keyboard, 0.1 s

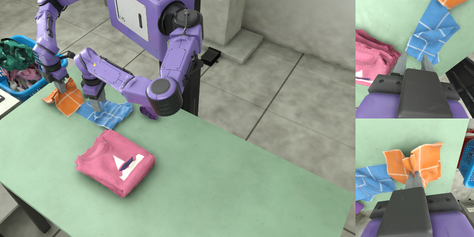R -492 971 991, 0 100 0, -84 0 54, 3. L -304 922 862, 0 100 0, 23 0 97, 40. Base. Camera 1835, 0 76 65, 100 0 0

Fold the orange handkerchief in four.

R> r6 x3
